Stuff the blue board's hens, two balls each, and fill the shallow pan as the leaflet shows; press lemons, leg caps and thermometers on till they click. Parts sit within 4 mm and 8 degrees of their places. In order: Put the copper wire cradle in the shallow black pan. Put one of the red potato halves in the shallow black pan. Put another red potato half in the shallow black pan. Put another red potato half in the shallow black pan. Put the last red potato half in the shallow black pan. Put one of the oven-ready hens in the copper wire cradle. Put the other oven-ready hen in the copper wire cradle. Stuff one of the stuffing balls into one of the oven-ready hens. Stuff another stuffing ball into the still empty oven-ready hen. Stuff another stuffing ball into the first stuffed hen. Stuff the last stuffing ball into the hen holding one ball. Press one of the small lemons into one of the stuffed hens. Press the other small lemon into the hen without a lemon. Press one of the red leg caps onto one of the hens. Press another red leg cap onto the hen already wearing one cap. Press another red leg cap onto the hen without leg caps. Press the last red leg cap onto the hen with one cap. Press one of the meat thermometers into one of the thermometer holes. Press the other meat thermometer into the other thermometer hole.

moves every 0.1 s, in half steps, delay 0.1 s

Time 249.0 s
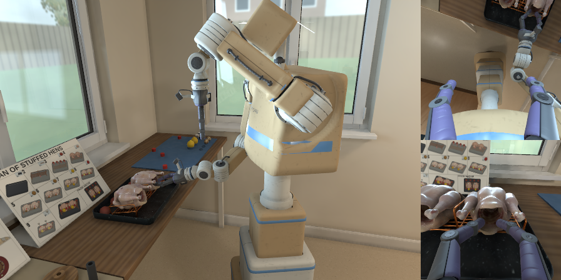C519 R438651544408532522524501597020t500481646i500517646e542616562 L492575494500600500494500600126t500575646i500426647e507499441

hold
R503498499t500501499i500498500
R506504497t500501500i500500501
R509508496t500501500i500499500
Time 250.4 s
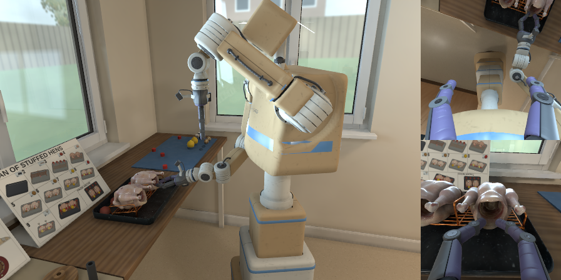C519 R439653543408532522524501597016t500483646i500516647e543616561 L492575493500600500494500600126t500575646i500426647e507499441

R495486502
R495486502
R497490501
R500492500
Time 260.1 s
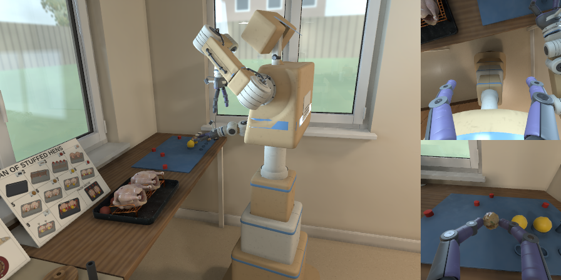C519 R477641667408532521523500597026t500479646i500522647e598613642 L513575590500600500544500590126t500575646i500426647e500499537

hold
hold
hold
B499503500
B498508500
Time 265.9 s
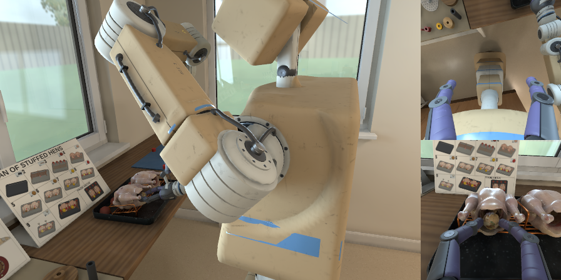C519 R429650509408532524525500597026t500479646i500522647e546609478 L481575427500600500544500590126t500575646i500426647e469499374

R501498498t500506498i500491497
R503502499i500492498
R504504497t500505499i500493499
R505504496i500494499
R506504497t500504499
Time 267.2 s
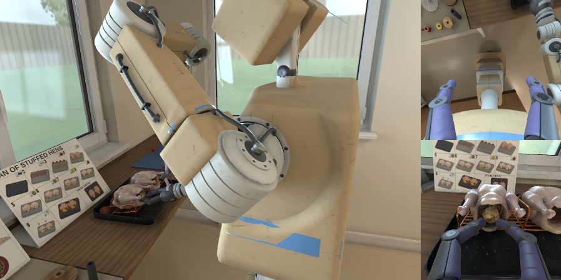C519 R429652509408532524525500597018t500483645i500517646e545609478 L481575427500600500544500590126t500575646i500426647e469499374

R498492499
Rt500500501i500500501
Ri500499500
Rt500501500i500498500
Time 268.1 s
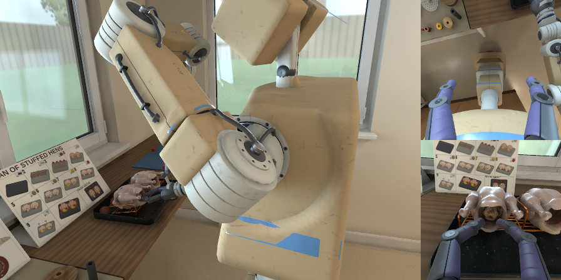C519 R433650508408532524525500597022t500480646i500519647e550611478 L481575427500600500544500590126t500575646i500426647e469499374

R560468490499502497500t500495500i500505500e568512506
R556466522495512493500i500504500e552504513
R551468556493522487500t500496500i500505500
R540474580492528482500t500496500i500505500
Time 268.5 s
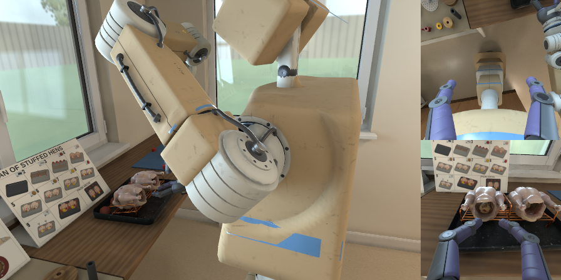C519 R445644514413538530533501594032t500475646i500524647e562613480 L481575427500600500544500590126t500575646i500426647e469499374

R535476593488530480500t500495500i500505500
R532476598488532480500
R531476597489532478500i500503500e469482535
R526480588489530478500e464478535
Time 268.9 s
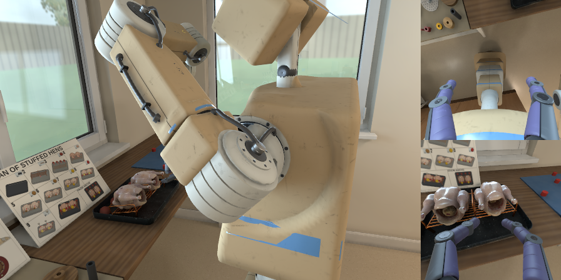C519 R453640535428554545554502584042t500470646i500529647e559610485 L481576427500600500544500590126t500575646i500426647e469499374

R525480578492528482500
R520482559493520487500
R513486539496514491500
R506492517498508495500
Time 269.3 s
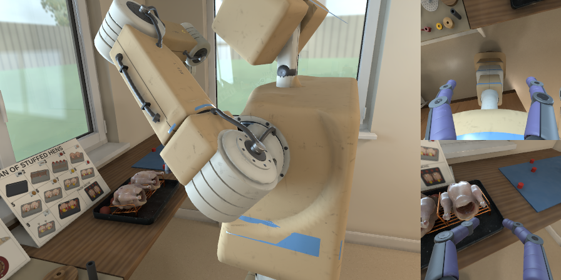C519 R457638549442563551567500575043t500470646i500530647e553606490 L481575427500600500544500590126t500575646i500426647e469499374

hold
R502496497500500500500
R502496497
hold
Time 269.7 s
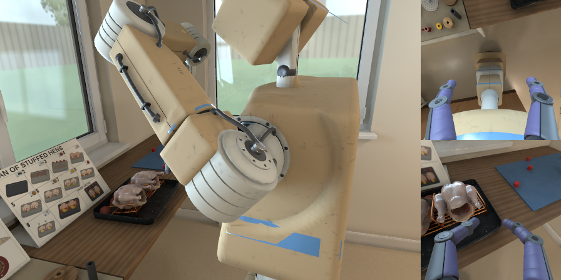C519 R458637550443564552567500574043t500470646i500530647e552606490 L481575427500600500544500590126t500575646i500426647e469498374

hold
B501497500
B502492500
B503486500
B505480499
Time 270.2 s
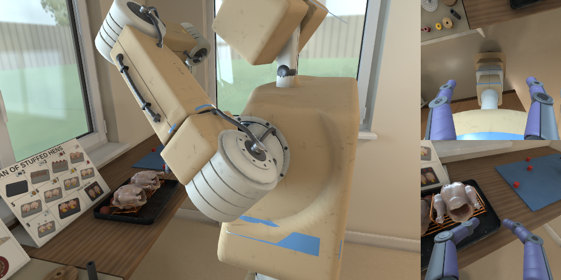C519 R458637552443564552567500574043t500470646i500530647e553606494 L482575429500600500544500590126t500575646i500426647e470499377

B507474499
B508468499
B509463499
B511458499
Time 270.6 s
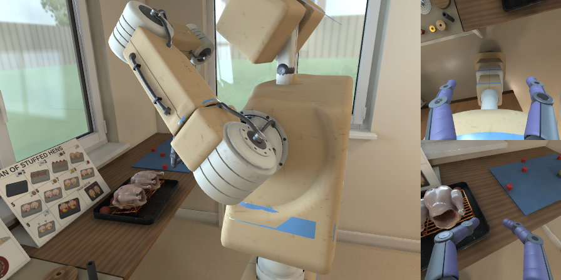C519 R461637565443564552568500574043t500470646i500530647e556606507 L484575442500600500544500590126t500575646i500426647e472499391

B512454499
B513450499
B514445499
B514442499
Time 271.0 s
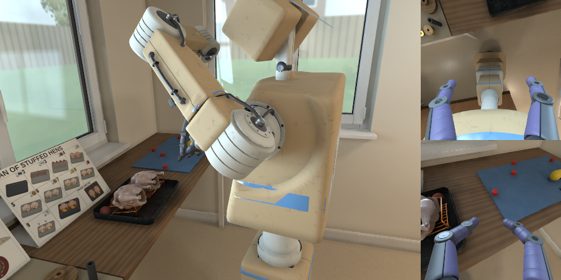C519 R466638587443564552568500574043t500470646i500530647e561606529 L489575463500600500544500590126t500575646i500426647e477499413

B515437499
B516435498
B517433498
B518431498
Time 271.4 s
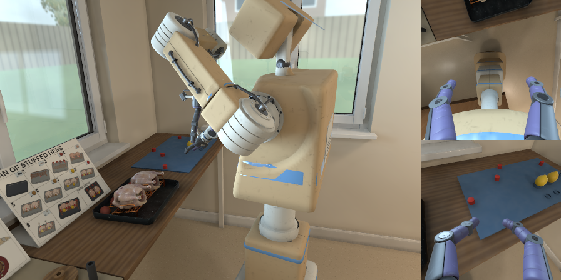C519 R473637615444564552568500573043t500470646i500530647e568606558 L495575491500600500545500589126t500575646i500426647e483499443

B518431498
B517431499
B517431499
B517431498
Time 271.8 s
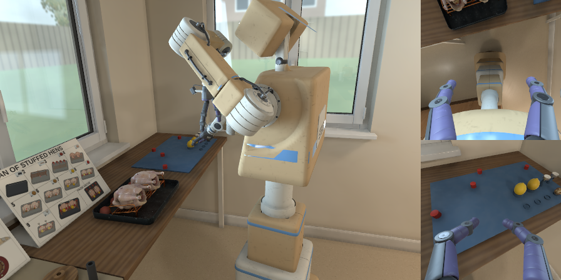C519 R480638646444564552568500573043t500470646i500530647e575606589 L502576523500600500545500589126t500575646i500426647e490498473

B518429498
B517433499
B517434499
B516435498
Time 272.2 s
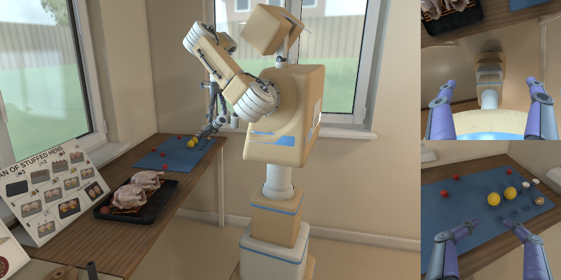C519 R488638677444564553569500573043t500470646i500530647e582606619 L509576554500600500545500589126t500575646i500426647e496498504

B515439498
B515442499
B514445499
B513449499
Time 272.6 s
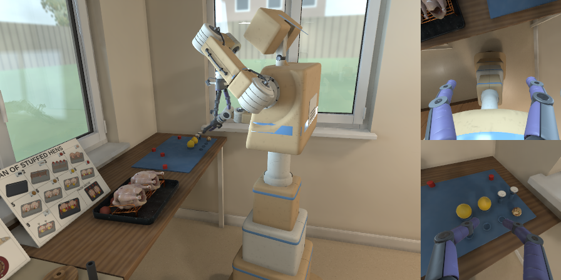C519 R495637704444564553569500572043t500470646i500530647e589606645 L515575580500600500546500589126t500575646i500426647e502498531

B511454499
B511458499
B510463499
B508468499
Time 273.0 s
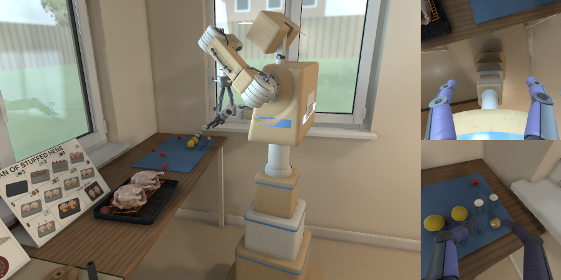C519 R500637724444564553569500572043t500470646i500530647e593606664 L520575600500600500546500589126t500575646i500426647e506498549

B506474499
B505481500
B503487500
B502492500
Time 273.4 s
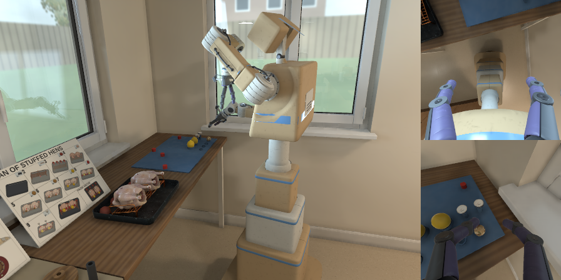C519 R502638735445564553569500572043t500470646i500530647e596606673 L523575611500600500546500589126t500575646i500426647e508498558

hold
hold
hold
hold
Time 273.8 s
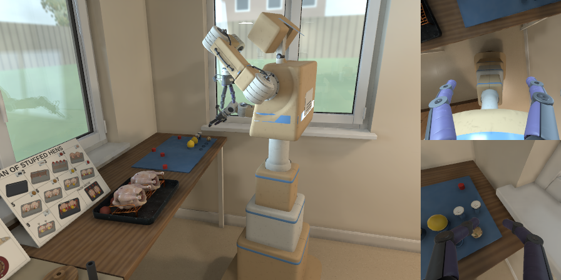C519 R503637736445564553569500572043t500470646i500530647e596606673 L523575612500600500546500589126t500575646i500426647e509498559

hold
R490500485
R477506471500498500500
R472522464
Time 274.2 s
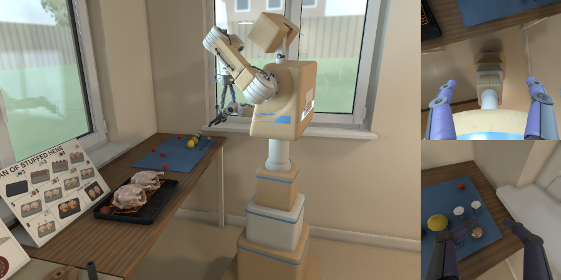C519 R501638734444564553569500572043t500470646i500530647e594606673 L523575612500600500546500589126t500575646i500426647e509498559

R472540464500498500500
R483556477
R494564490
R500558496
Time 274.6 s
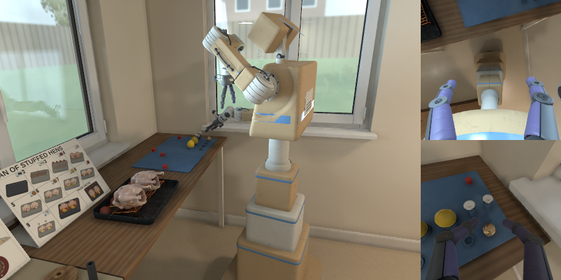C519 R496649729444564552568500573043t500470646i500530647e591607670 L523575612500600500546500589126t500575646i500426647e509499559

R502546497
R503536495
R502524497
R502512497
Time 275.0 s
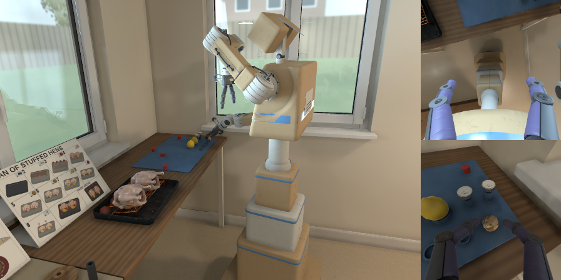C519 R496659728444564552568500573043t500470646i500530647e589607668 L523575612500600500546500589126t500575646i500426647e509498559

hold
hold
Rt500506500i500493500
Rt500512500i500487500
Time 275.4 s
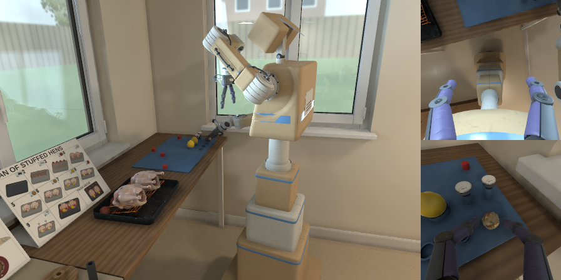C519 R496660728444564552568500573041t500471646i500529647e589607668 L523575612500600500546500589126t500575646i500426647e509498559

Rt500512500i500487500
Rt500503499i500495498
Rt500505497i500491496
Rt500506497i500490496
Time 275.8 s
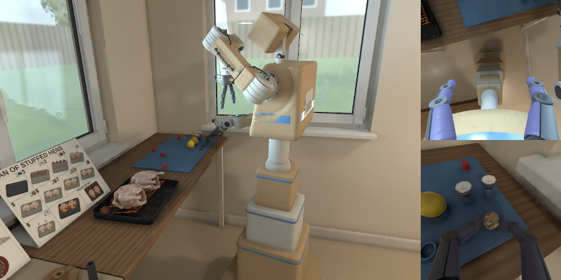C519 R496660728444564552568500573027t500478646i500522647e589607668 L523575612500600500546500589126t500575646i500426647e509499559

Rt500508498i500490497
Rt500507498
hold
hold
R501478498e503496511
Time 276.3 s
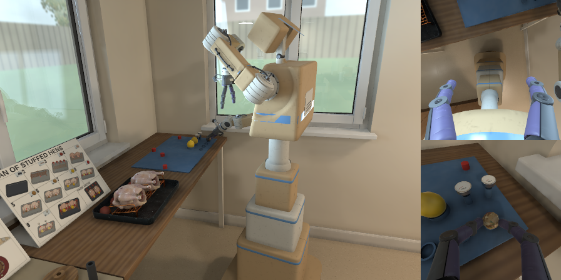C519 R496660728444564552568500573026t500478646i500521646e589607668 L523575612500600500546500589126t500575646i500426647e509499559

R501458498
R503442495500498500500
R505434487503494504500
R513442459507484513500
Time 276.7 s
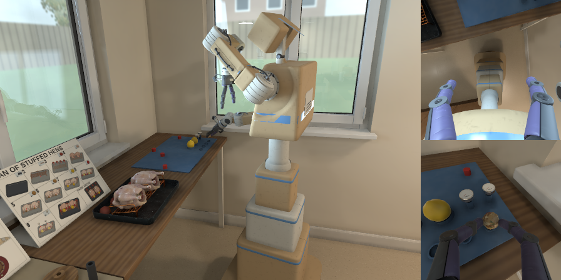C519 R496651728443564552567500574026t500478646i500521646e593607670 L523575612500600500546500589126t500575646i500426647e509498559

R520460431510472519500
R528472413515462527500e595518486
R529482406516458529500
R525488411514460528500
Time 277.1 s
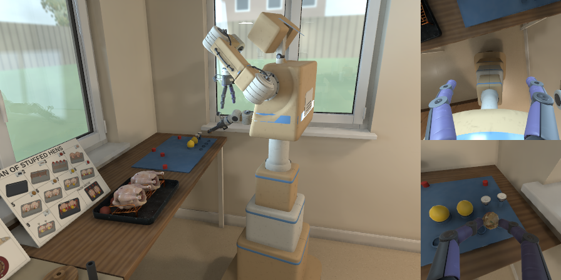C519 R500644715427552544553502585026t500478646i500521646e607611667 L523575612500600500546500589126t500575646i500426647e509498559

R522492420511466525500
R517494436510472519500
R512494458507480513500
R505496478502490508500
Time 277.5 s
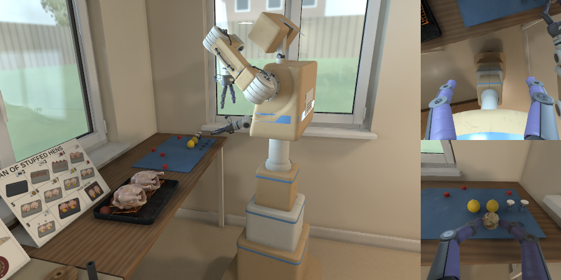C519 R504641697409534526528501596026t500478646i500521646e623611665 L523575612500600500546500589126t500575646i500426647e509499559

hold
R502496497
hold
hold
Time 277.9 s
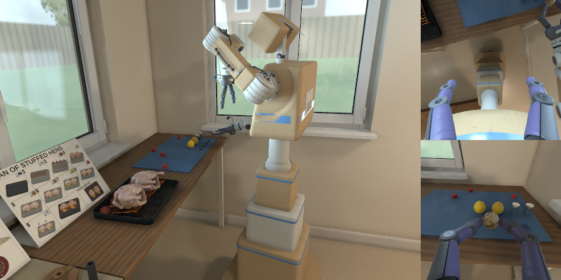C519 R505641696408531524525501597026t500478646i500521646e624611664 L523575612500600500546500589126t500575646i500426647e509499559

B500503500
B499509500
B497516500
B496523500
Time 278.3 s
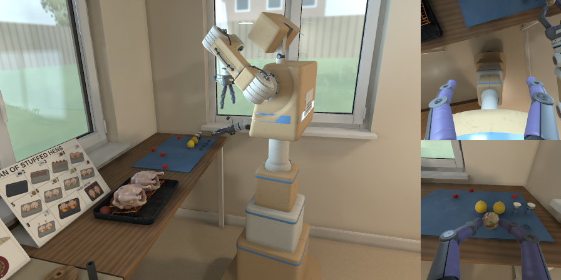C519 R504641693408531524525501597026t500478646i500521646e622611661 L522576609500600500546501589126t500575646i500426647e507498555

B495529500
B494535500
B493541500
B492547500
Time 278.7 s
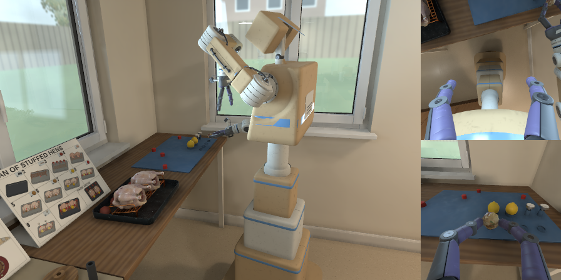C519 R499641678408531524525501597026t500478646i500521646e618611646 L517575594500600500546500589126t500575646i500426647e503499541

R500496496 B492551501
B491556501
B490561500
B490563500
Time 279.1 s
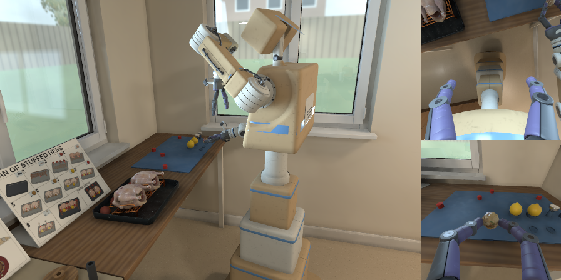C519 R491641654408531524525501597026t500478646i500521646e610611622 L509575570500600500546500589126t500575646i500426647e495499517

B490564501
B489568501
B488570500
B488570500
